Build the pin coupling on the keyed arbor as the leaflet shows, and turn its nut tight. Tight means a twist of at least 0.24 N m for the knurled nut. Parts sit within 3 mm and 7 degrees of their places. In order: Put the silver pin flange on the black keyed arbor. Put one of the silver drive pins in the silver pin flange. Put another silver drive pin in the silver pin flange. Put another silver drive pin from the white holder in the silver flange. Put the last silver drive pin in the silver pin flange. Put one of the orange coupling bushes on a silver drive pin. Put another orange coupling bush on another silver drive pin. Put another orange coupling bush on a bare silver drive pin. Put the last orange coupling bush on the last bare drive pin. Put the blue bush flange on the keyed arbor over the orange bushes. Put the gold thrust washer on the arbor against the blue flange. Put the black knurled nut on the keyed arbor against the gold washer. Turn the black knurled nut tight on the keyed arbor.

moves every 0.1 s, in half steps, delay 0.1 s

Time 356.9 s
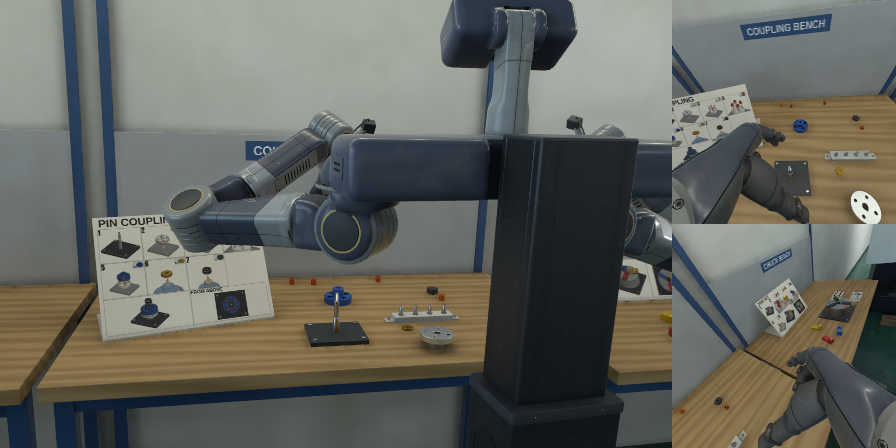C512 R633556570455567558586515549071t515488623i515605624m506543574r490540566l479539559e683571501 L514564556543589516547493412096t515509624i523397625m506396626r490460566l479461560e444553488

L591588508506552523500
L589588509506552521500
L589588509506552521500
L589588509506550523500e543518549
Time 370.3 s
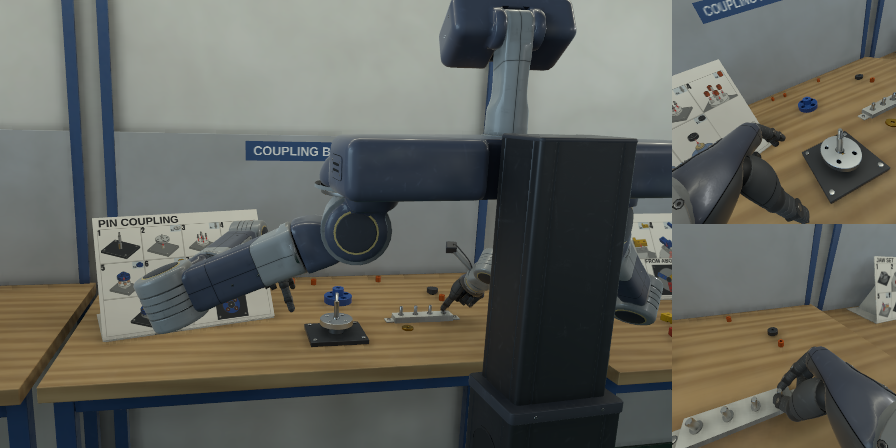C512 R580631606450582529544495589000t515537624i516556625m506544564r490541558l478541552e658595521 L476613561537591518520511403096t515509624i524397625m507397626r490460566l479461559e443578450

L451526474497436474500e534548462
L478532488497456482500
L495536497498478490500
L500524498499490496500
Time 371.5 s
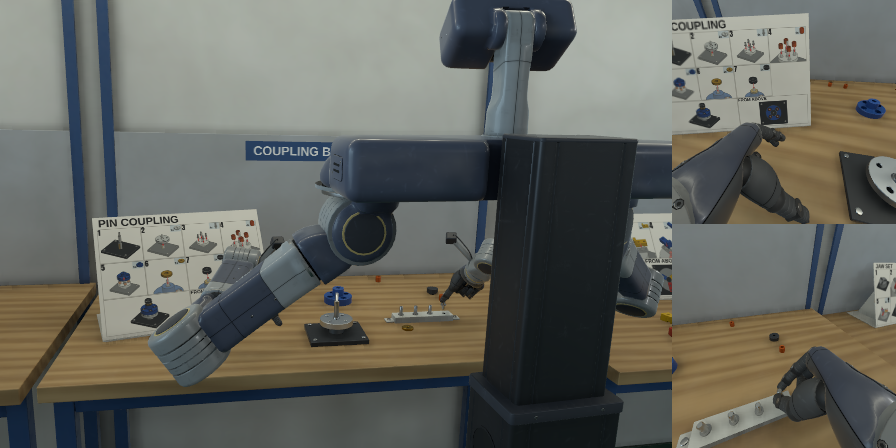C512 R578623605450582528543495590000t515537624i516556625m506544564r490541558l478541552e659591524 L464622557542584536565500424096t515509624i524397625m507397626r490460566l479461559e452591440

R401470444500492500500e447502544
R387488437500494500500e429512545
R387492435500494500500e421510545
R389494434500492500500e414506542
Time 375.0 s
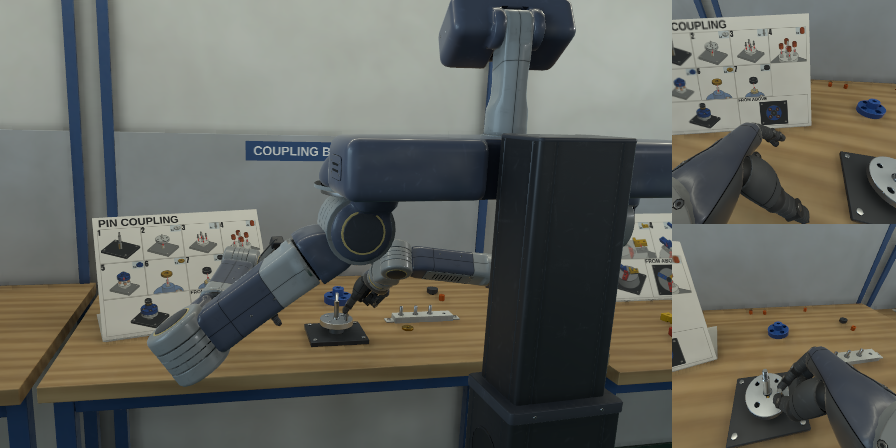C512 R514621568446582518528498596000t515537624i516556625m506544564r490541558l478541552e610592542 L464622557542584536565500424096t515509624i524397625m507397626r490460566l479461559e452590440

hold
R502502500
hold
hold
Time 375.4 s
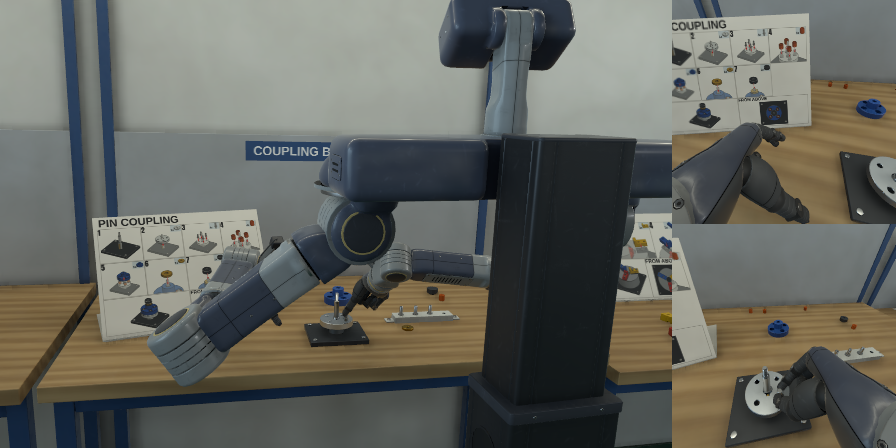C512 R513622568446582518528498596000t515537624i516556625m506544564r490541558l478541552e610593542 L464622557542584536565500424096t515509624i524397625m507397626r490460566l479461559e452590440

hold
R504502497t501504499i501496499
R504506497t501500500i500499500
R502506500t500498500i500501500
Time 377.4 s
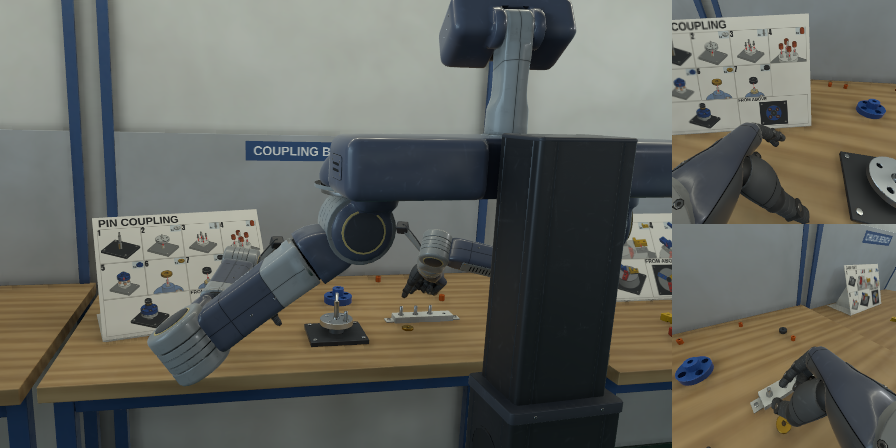C512 R556618592458582539565496576007t515531624i515563626m507544574r490540566l479539559e633594538 L464622557542584536565500424096t515509624i524397625m507397626r490460566l479461559e452590440

R594522548502528498500e533506480
R556530529500520500500e514510485
R520532509500512500500e497512492
R502524500e491508497
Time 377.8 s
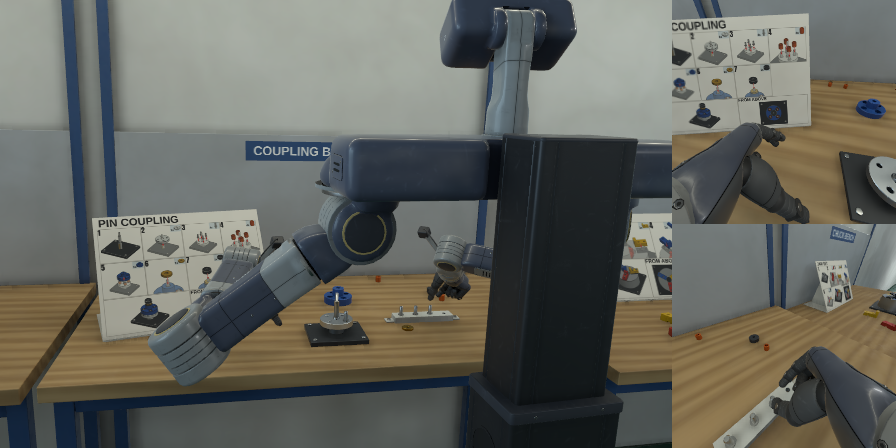C512 R572623601466582546577496564007t515531624i515563626m507544574r490540566l479539559e641595533 L464622557542584536565500424096t515509624i524397625m507397626r490460566l479461559e452590440

R499512496
R499504496
hold
R502500500
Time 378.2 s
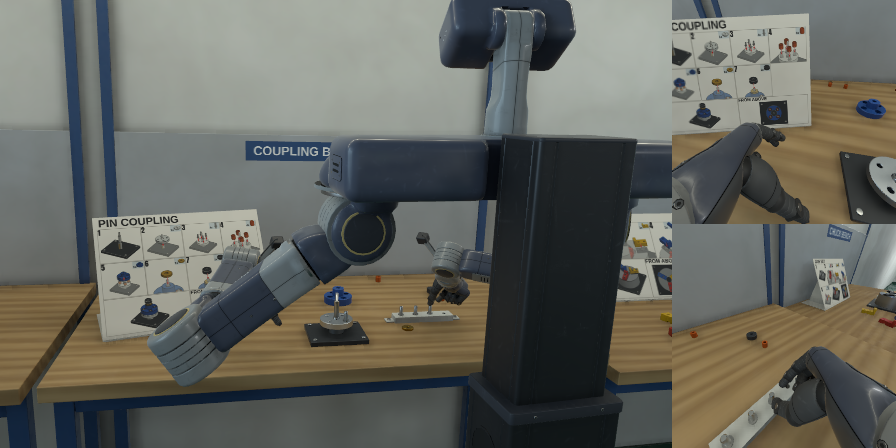C512 R572626601467582547578495563007t515531624i515563626m507544574r490540566l479539559e640597533 L464622557542584536565500424096t515509624i524397625m507397626r490460566l479461559e452590440

hold
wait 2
R493510507t500505500i501494500
R487522517500502502500
R490524514t500505500i501493500
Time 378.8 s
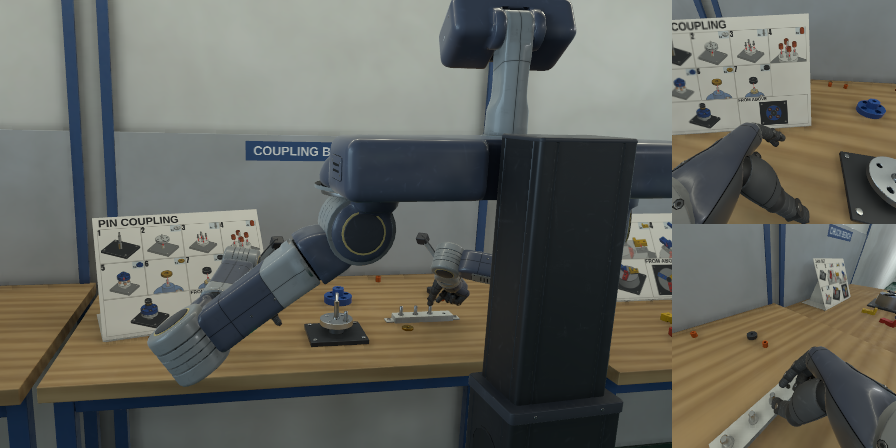C512 R571627602467582547578495563006t515532625i515562626m507544574r490540566l479539559e639597533 L464622556542584536565500424096t515509624i524397625m507397626r490460566l479461559e452590440

R497518505t500505500i501494500
R502510500t500501500i500497500
R502504498t501505498i501494497m500500499r500500499
Rt501508497i501491496m500500497r500500497l500500497
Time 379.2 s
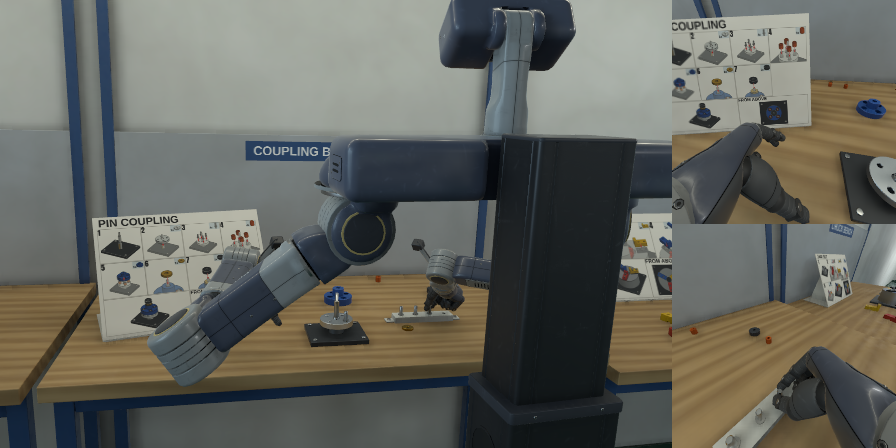C512 R570631604467582547578496562000t515536625i516557627m507544574r490540566l479539559e637598533 L464622557542584536565500424096t515509624i524397625m507397626r490460566l479461559e452590440

Ri501492497l501500497
Rt500509498i501492498m500500497r500500497
Rt500508498m500500497r500500497l501501498
R502498498i501491497m500500497l500500498
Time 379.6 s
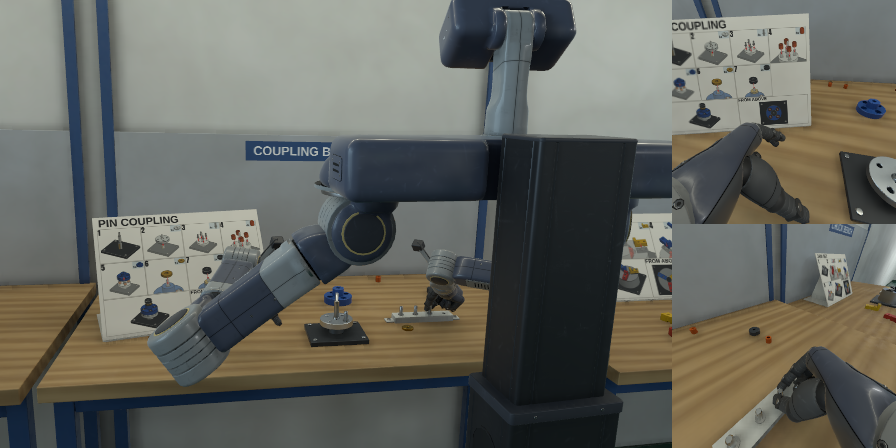C512 R570631604467582547578496562000t515536624i516556626m507544571r490540563l479539557e637598533 L464622557542584536565500424096t515509624i524397625m507397626r490460566l479461559e452590440

R502484500500498500500m500500497r500500497l500500498
R500464500500492500500m500500497l500500498e510484510
R495440497502476500500e528472511
R484428491502460500500m500501498r500501498l500501498e538466509
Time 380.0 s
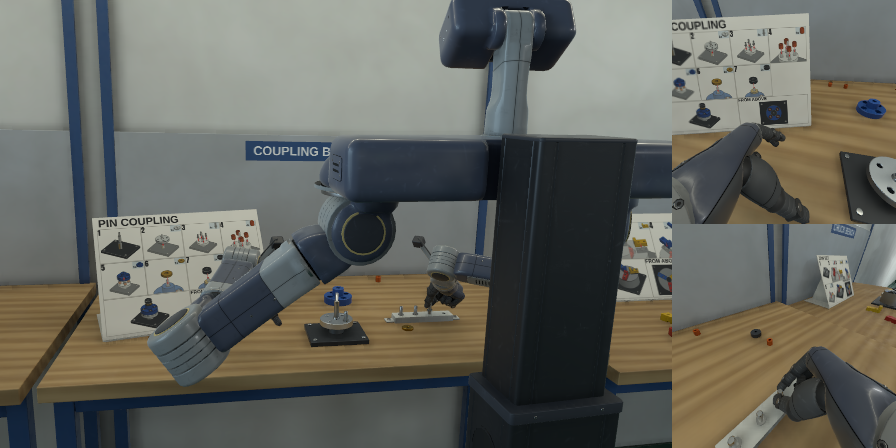C512 R569628604466582546577496564000t515536625i516555626m507544567r490540560l479540554e638597534 L464622557542584536565500424096t515509624i524397625m507397626r490460566l479461559e452590440

R449442475500454500500e519472513
R416464462500452500500e491480520
R397482455500452500500r500502499e476484525
R394490454500452500500e472484525
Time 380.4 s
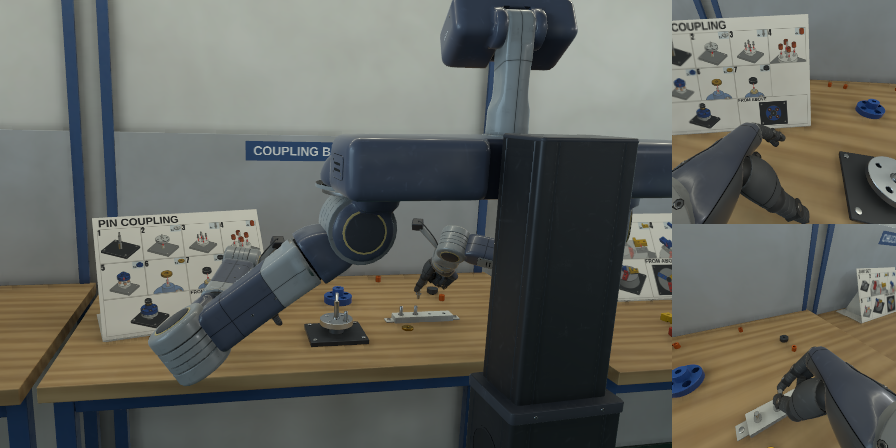C512 R558616599453582533552495585000t515536625i516555626m507545565r490541558l478541552e642591537 L464622556542584536565500424096t515509624i524397625m507397626r490460566l479461559e452590440

R394492454500452502500e468484524
R397492455500452502500e462482525
R397494455500456500500e454482526
R397494455500458500500e448480528
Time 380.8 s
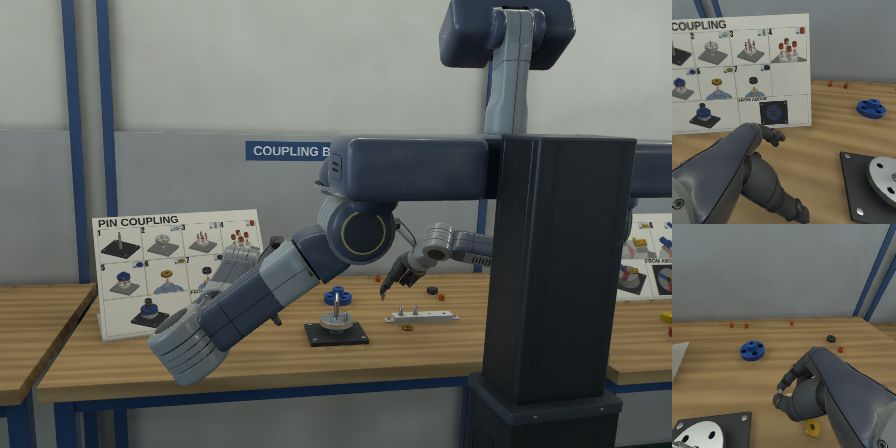C512 R534615588444582514518495598000t515536625i516555626m507545565r490542557l478541552e635587542 L464622557542584536565500424096t515509624i524397625m507397626r490460566l479461559e452590440

R405500458500456502500e455480522
R423508467500456502500e469480518
R458518481500468502500
R489522496500482502500
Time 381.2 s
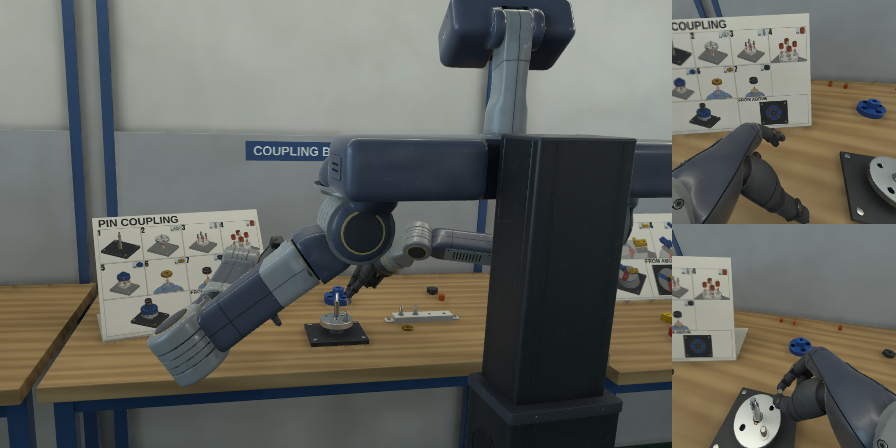C512 R513615579443582495485496599000t515536625i516555626m507545565r490542557l478541552e625582548 L464622557542584536565500424096t515509624i524397625m507397626r490460566l479461559e452590440

R504518499500492500500
R504512499500498500500
hold
hold
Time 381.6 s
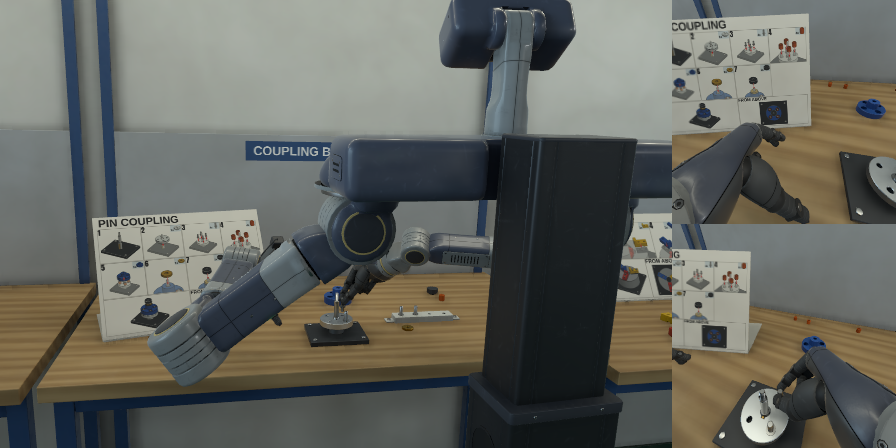C512 R511619578444582490477495597000t515536625i516555626m507545565r490542557l478541552e625583547 L464622557542584536565500424096t515509624i524397625m507397626r490460566l479461559e452590440

hold
hold
hold
R504502501497500496500
R504504501495500493500
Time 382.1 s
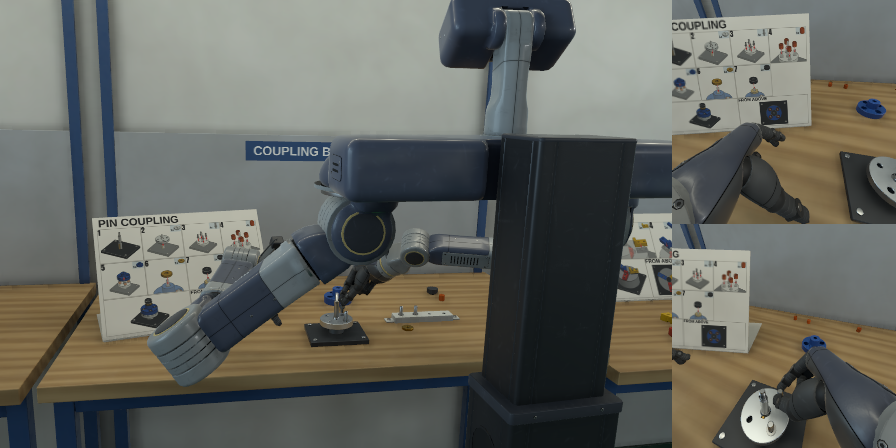C512 R511619578443582490477495597000t515536625i516555626m507545565r490542557l478541552e625583547 L464622557542584536565500424096t515509624i524397625m507397626r490460566l479461559e452590440

R502504500495500495500
R502506498
R502506498
R504506497
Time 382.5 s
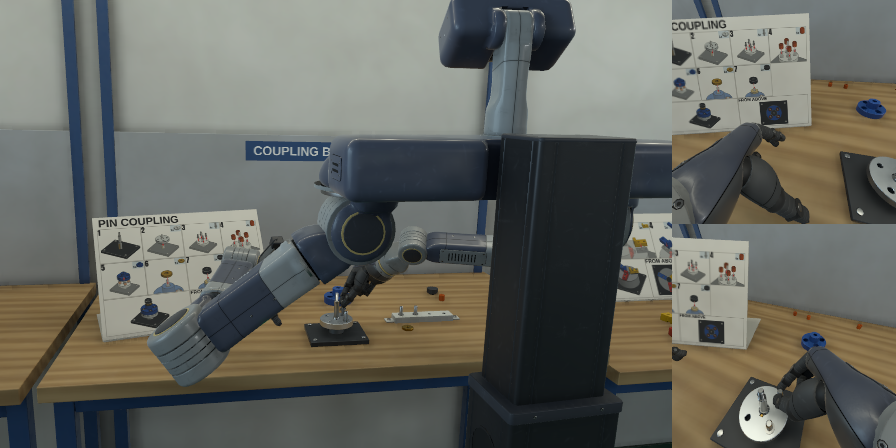C512 R511621579446583488477499597000t515536625i516555626m507545565r490542557l478541552e624582548 L464622557542584536565500424096t515509624i524397625m507397626r490460566l479461559e452590440

R504506497
R502506500
hold
hold
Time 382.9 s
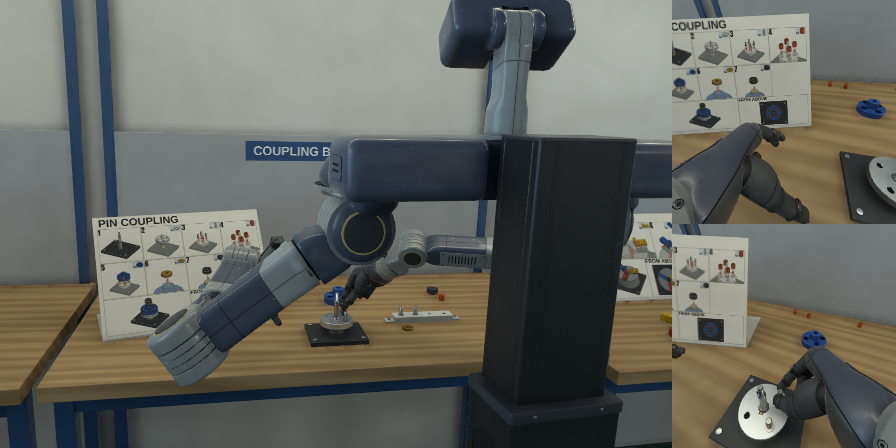C512 R512622579446584488477499597000t515536625i516555626m507545565r490542557l478541552e624583548 L464622556542584536565500424096t515509624i524397625m507397626r490460566l479461559e452590440

hold
Lm500501500
Lt500501500i498499500m499517498
Lt500502499i495498499m498543484
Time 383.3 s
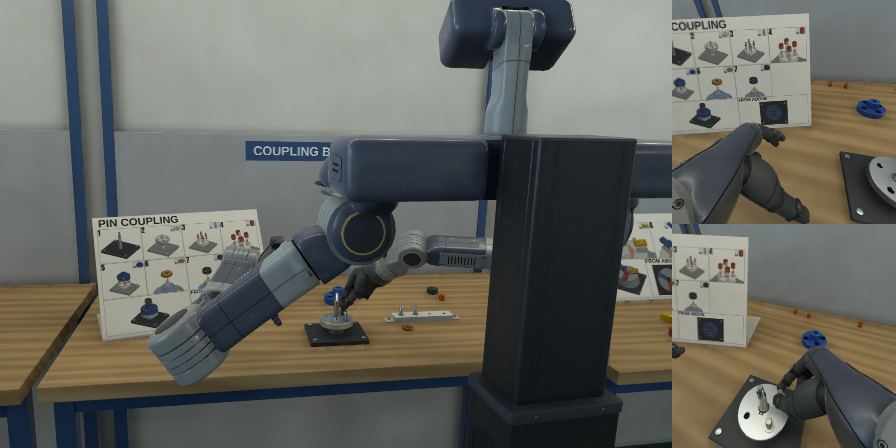C512 R511622579446584488477499597000t515536625i516555626m507545565r490542557l478541552e624583548 L464622556542584536565500424096t515510624i524397625m507399626r490460566l479461559e452590440

Li493498499m499553461
Lt500502500i494498499m501536455
Lm501514469
hold
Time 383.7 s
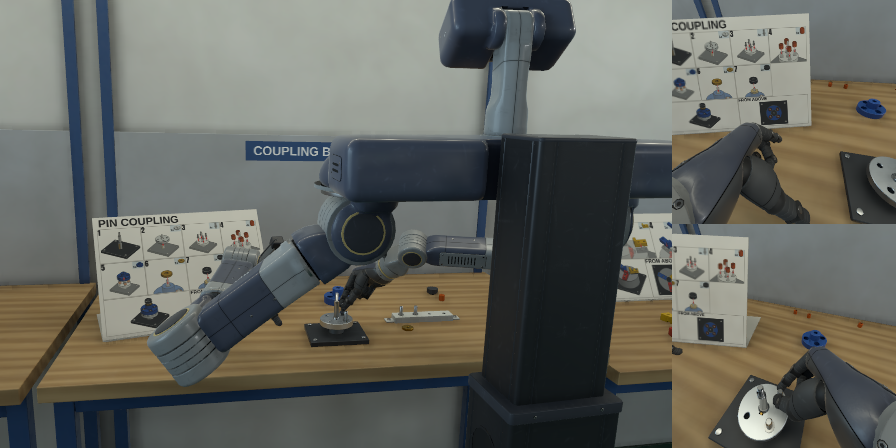C512 R511622579446583488477499597000t515536625i516555626m507545565r490542557l478541552e624583548 L464622556542584536565500424072t515512623i516395624m506455582r490460566l479461559e452590440

Lm500501496
Lm500500498
R504502497t500504499i500496499 Lt500492501i500508501
R504506497t499500500i500499500 Lt500484501i500511501
R502506498t500498500i500501500 Lt500485501i500512501
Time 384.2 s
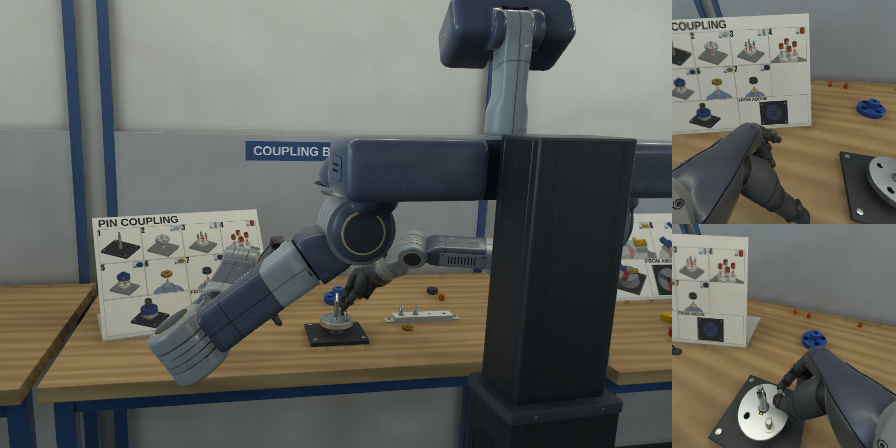C512 R511623579446584488477499597000t515536625i516556626m507545565r490542557l478541552e624583548 L464622557542584536565500424068t515510624i515398625m506456574r490460566l479461559e452590440

R502504500t500497500i500502500 Lt499488500i499513500
Rt501497500i500504500 Lt499487500i499513500
Rt500493500i499508500m500500502r500500502l500500502 Lt500487500i500512500
R502496498t500492499i499510499m500498504 L515496505500504500500t500488500i500512500
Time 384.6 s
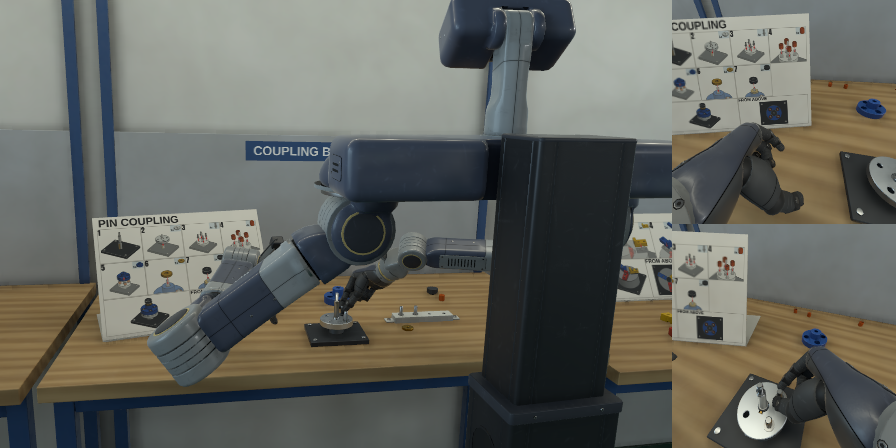C512 R511624579446583488477499597003t515533625i516558626m507545565r490542557l478541552e624584547 L464622557542584536565500424040t515491624i515416625m506456574r490460566l479461559e452590440

R502494498m500499503r500497504l501498505 L540490519500512500500t500491500i500512500
R502480498t500498500m500498504r500497504l500499503e499484508 L567482535500518500500t500491500i500512500e483490552
R504458499i500501500m500499504r500498504l500500503e500474512 L592476549502524500500t500491500i500511500e480486573
R530452497500502500500l500500502e523480506 L607472556502528502500t500492500i500506500e483486586
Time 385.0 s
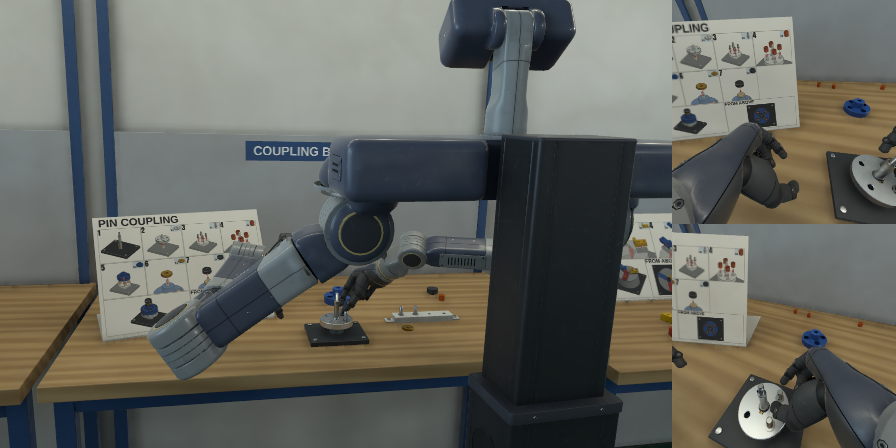C512 R511622578446583488477499597015t515526624i515568625m507543569r490540562l478539556e624582548 L472620561545584532559500419019t515478625i515430626m506457574r490460566l479461559e450589446

R574462493500506500500m499500502r500500502e563492491 L612470557502530502500t500496500i500504500e489484597
R610478491500508500500m499501502l501500501e595502473 L614472557502532500500t500499499i500503499e497482600
R626490490500506500500r500501502l501500501e610506456 L614478557502532500500t501495498i501507498m500500498r500499499l500500499e506482604
R632500489498506500500e613504441 L614486559504530499500t500499500i500499500m500500501r500500501l501500500e517484605
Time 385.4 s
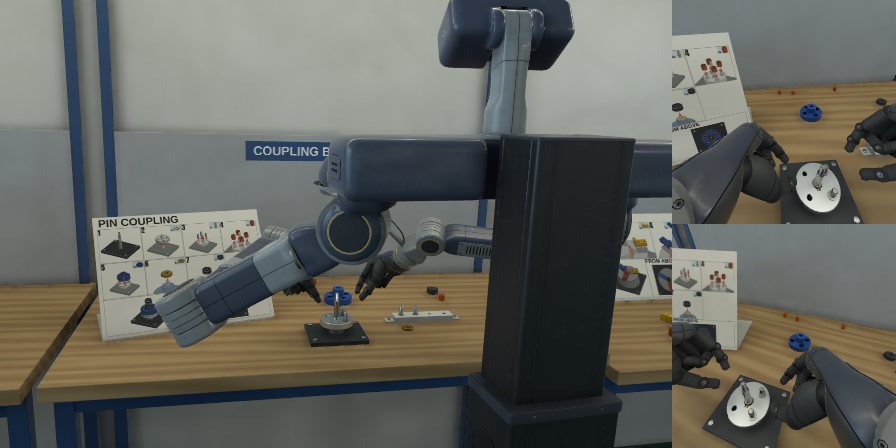C512 R525614578446584490481499598014t515526625i515568625m506543573r490539564l478540558e636580546 L496614573551583522538501408008t515471624i515437625m506457574r490460566l479461559e448586466

R632504489498506500500e613498429 L614494559504530499500i499498501m500500501r500500501e527484605
R634504488500506498500m500500501e610490420 L622506558502530500500t504505502i499497501l500500501e541486604
R634502488500506498500e602478411 L614512559502530500500e548488599
R628506487498506500500e593470406 L612516559504528499500e562490595
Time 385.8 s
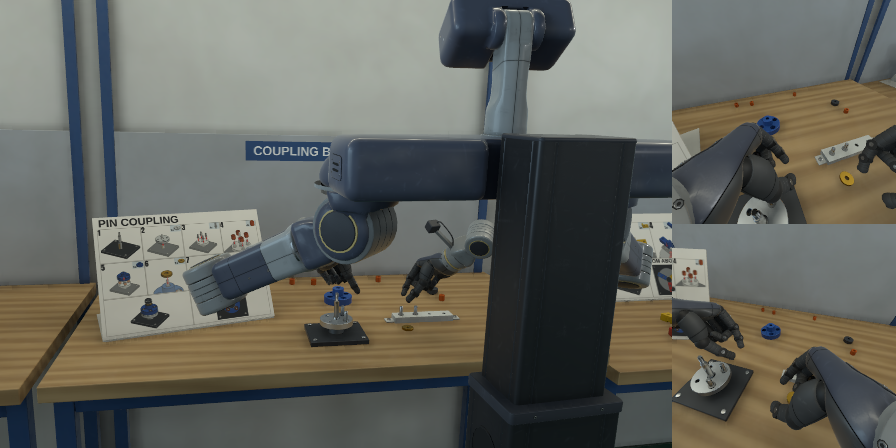C512 R554614576446584493486499599014t515526625i515568625m506543574r490540566l479540559e661580530 L521613586554583510516502401007t515469624i515437626m506457574r490460566l479461559e453582489

R622512487498506500500 L610520558504526499500e571492589
R590522490 L605524556504526499500e579496581
R542536495500502498500 L597528554504528499500e588500572
R508536499500502498500 L570534538502524500500
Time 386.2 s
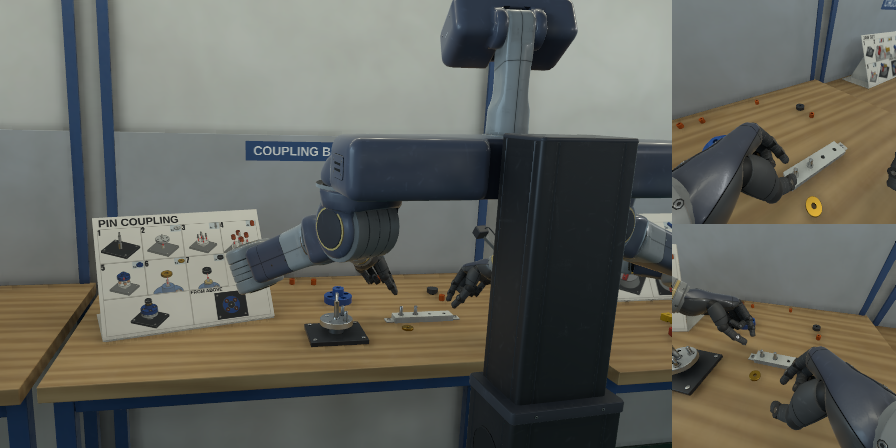C512 R579617574445583495490500599014t515526625i515568625m506543574r490540566l479540559e678575510 L546618599556583499494503400008t515470624i515437626m506457574r490460566l478461560e469580509

L528536519502516500500
R497502496 L501530504
L493518497t499500500
L495508495
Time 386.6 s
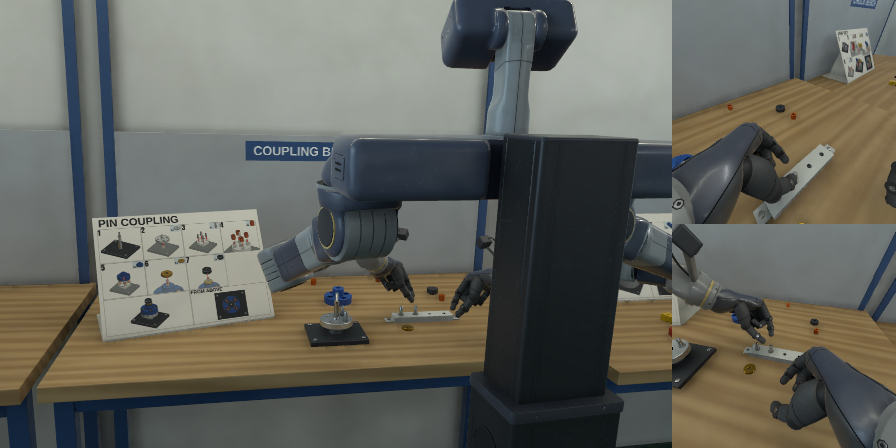C512 R580622574446584495491500600014t515526625i515568625m506543574r490540566l479540559e678577508 L556625604555583492481504402008t515470624i515437626m506457574r490460566l478461560e480582515

L497504496
L500502498500500500500
hold
hold
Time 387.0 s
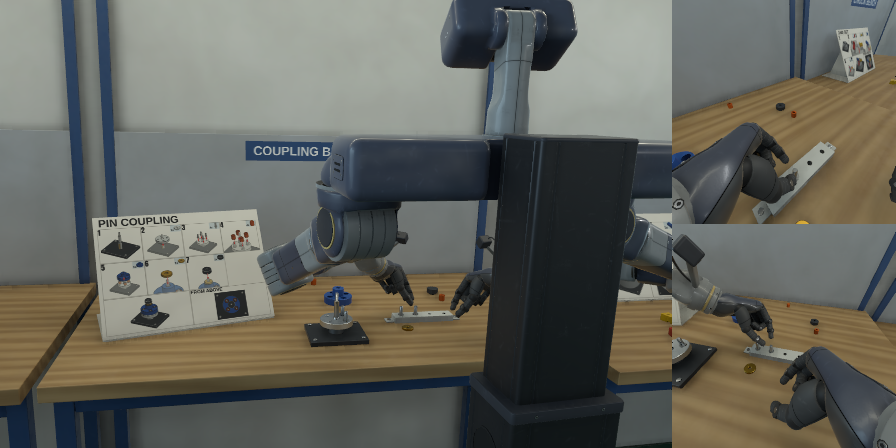C512 R580622574446584495491500600014t515526625i515568625m506543574r490540566l479540559e678577508 L556626604556583493481504402008t515470624i515437626m506457574r490460566l478461560e480583515

L497498496
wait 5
R498500498 L497498496
R496500499
hold
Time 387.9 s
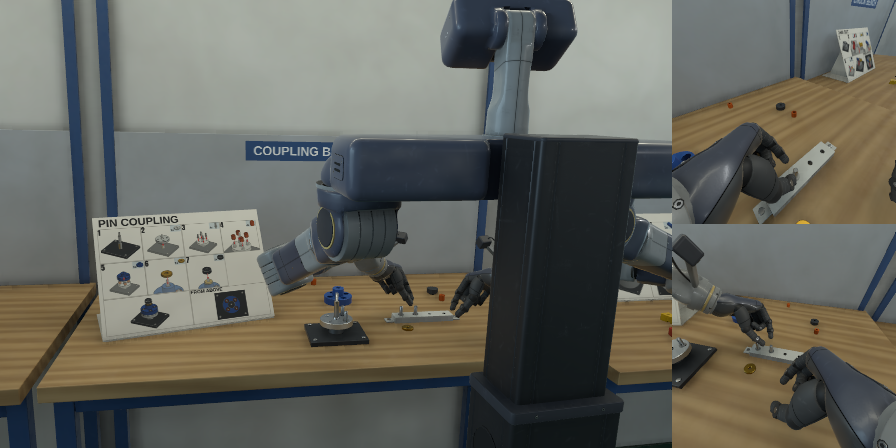C512 R580622574446584495491500600014t515526625i515568625m506543574r490540566l479540559e678577509 L555626604556583493481504402008t515470624i515437626m506457574r490460566l478461560e480583515

hold
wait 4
L509508496t501495500i501505500
L519520495
L515522493500502500500t500495500i501506500
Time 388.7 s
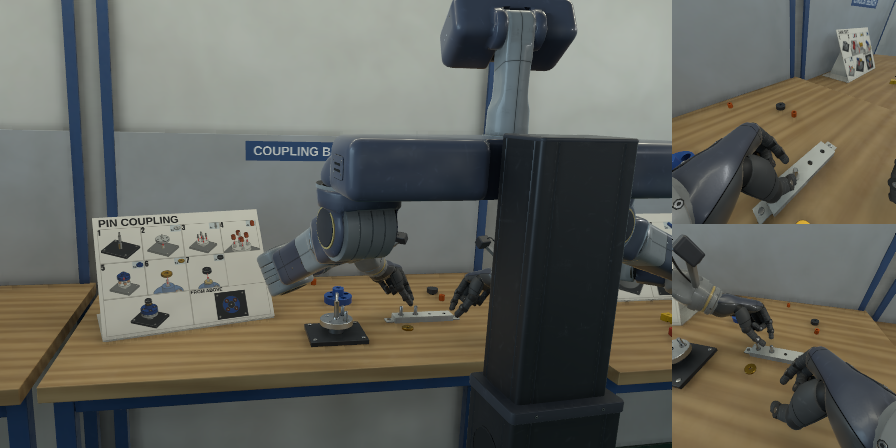C512 R579622574446584495491500600014t515526625i515568625m506543574r490540566l479540559e678577509 L556627604556583493481504402006t515469624i515438626m506457574r490460566l478461560e481583515

L507518495t500496500i501506500
L502510498t499496500i500506500
Lt500498499i500503499
Lt501494498i501507497m500500497r500500498l501500498
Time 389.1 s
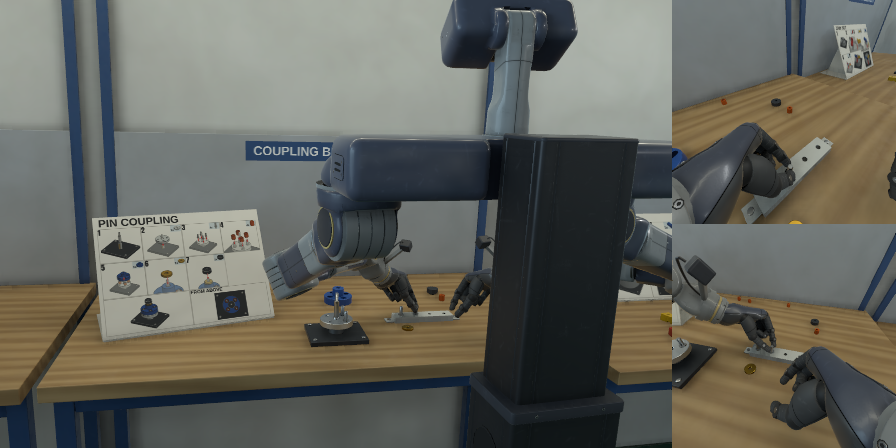C512 R580622574446584495491500600014t515526625i515568625m506543574r490540566l479540559e678577509 L558631603555583492480504402000t515464625i516444627m506457574r490460566l478461560e483585515

Lt501493497i501507496r500500497
Lt501491497i501504497m500500497r500500497l501500497
L499500496m500500497r500500497
L499496496t501494498i501506498m500500497r500500497l500500497
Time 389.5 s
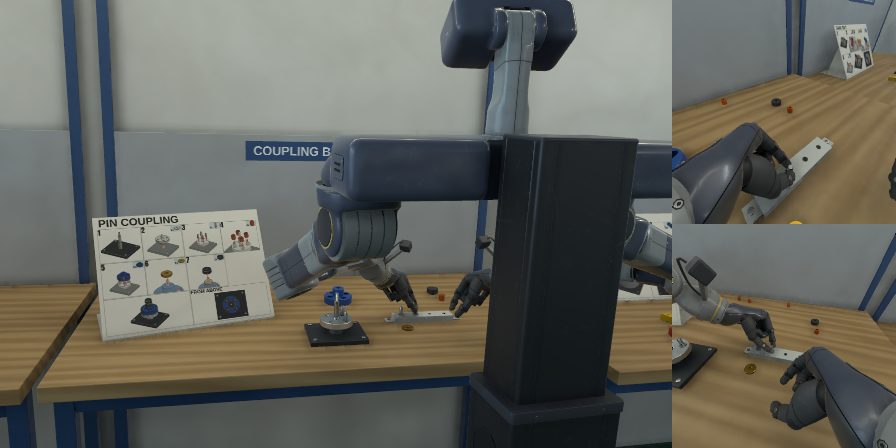C512 R580622574446584495491500600014t515526625i515568625m506543574r490540566l479540559e678577509 L558632603555583492480504402000t515464624i516445626m506457571r490460564l479461558e483585515

L497480496i501507498m500500497r500500497
L495460497502498500500e485478505
L486434492502492500500m500500497r500499498l500499498
R499498496 L471418485500488500500
